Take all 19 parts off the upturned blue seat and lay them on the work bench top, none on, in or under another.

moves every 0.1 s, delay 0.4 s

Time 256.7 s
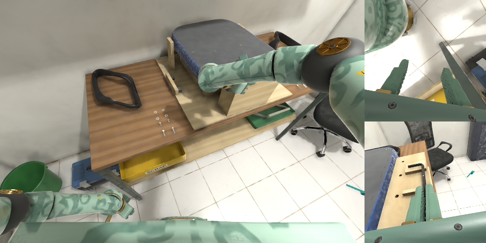C554 R567598371587534536539498408004e566540311 L429717272500600500416500555056e397598259 E500554

hold
hold
R500500500500500500512
hold
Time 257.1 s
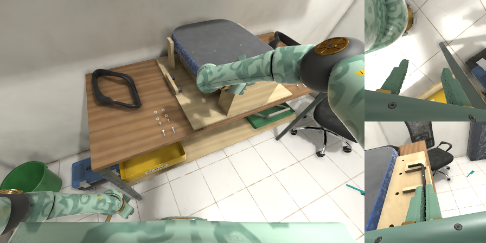C554 R566598370587534536539498408004e565540311 L429717272500600500416500555056e397598259 E500554

hold
R500500500
hold
hold
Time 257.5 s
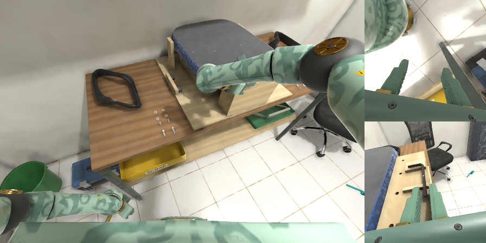C554 R566598370587534536539498408016e565540311 L429717272500600500416500555056e397598259 E500554

hold
R501500500
R503500500
R505500501
R505500502
R504500502
R503500501
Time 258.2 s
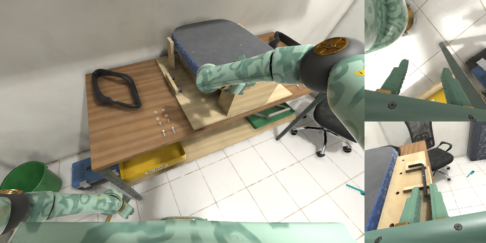C554 R566598370587534536539498408016e565540311 L429717272500600500416500555056e397598259 E500554

R502500500
hold
hold
R500500500500500500484
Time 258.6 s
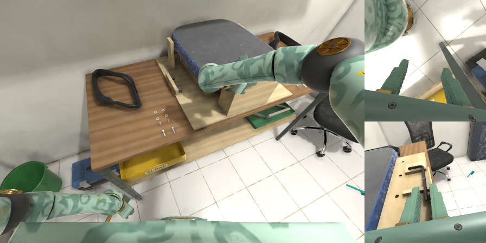C554 R568598371587534536539498408016e566541310 L429717272500600500416500555056e397598259 E500554

hold
hold
hold
hold
hold
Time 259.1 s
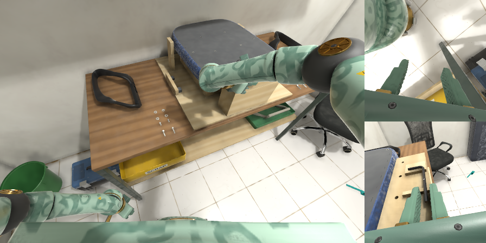C554 R568598371587534536539498408010e566541310 L429717272500600500416500555056e397598259 E500554

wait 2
R500499499
R500497499
R499494499
R497492497
R496489492498500501500
R496486486497499503500
R496482477495499505500
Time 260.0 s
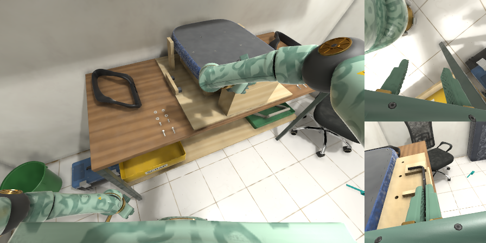C554 R568598371587534536539498408004e566540310 L429717272500600500416500555056e397598259 E500554

R496480469492498506500
R496482465490498507500
R498490464490498507500
R502507464488496510500
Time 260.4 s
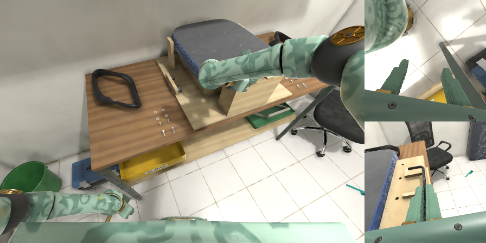C554 R567593368586537536540497408004e569535310 L429717272500600500416500555056e397598258 E500554

R506524465486495512500
R509537466484494514500
R509544466484493515500
R509545466485492515500
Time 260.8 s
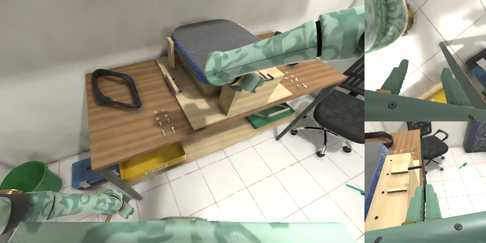C554 R565587353580550534545489411004e578522307 L429717272500600500416500555056e397598259 E500554

R509544466486492515500
R509544466486491516500
R509544467487490516500
R506546469489490515500
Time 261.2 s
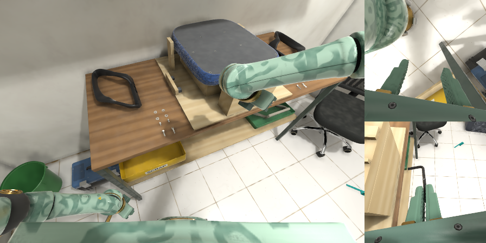C554 R568601338564572527556480420004e594529302 L429717272500600500416500555056e397598259 E500554

R502547472490489512500
R498549476491487509500
R495550481492486508500
R494551483493486507500
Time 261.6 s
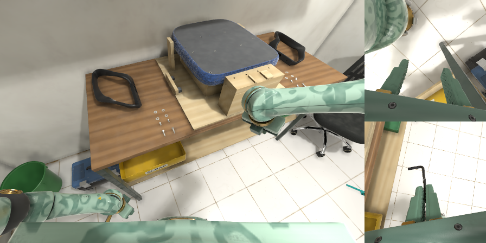C554 R572621323542589517572479434004e611543290 L429716272500600500416500555056e397598259 E500554

R493552483494486506500
R492551483495485506500
R492551483495485507500
R492551483495485507500
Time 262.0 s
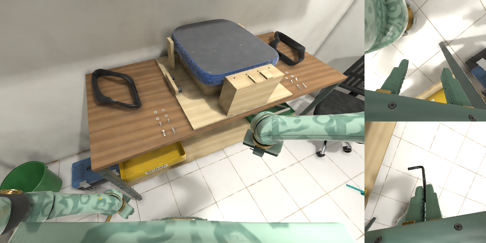C554 R571642313525596510585482451004e616555282 L429716272500600500416500555056e397598259 E500554

R493551483496485507500
R493549484497486507500
R493545485497487507500
R495533489498490505500
